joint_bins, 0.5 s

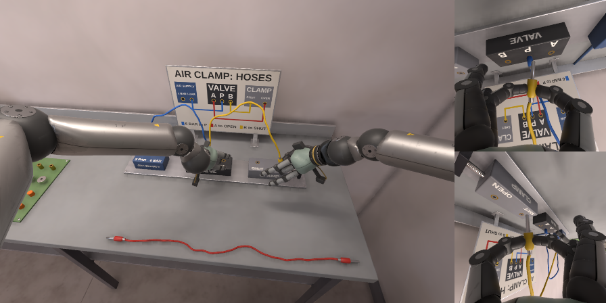R joints 87 46 -110 93 -25 1 -14, 662 -126 164, 42 54 -73, -84 53 -8, 9, tips 0 -16 129, 23 78 145, 0 11 131, -23 78 145. L joints 85 30 -112 95 -42 -47 37, 694 136 144, 72 3 -69, 17 96 22, 9, tips 0 17 128, 23 -77 145, 0 -10 131, -23 -77 145. Torso joints 873. Base. Camera 137 7 741, 70 7 -71, 10 -100 0

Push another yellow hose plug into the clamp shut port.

93 135 140 120 186 129 125 0 128 130 127 128 128 128 128 126 126 128 127 128 108 103 126 104 169 83 156 0 128 128 128 128 128 128 128 130 127 128 128 128 128 128 128 128
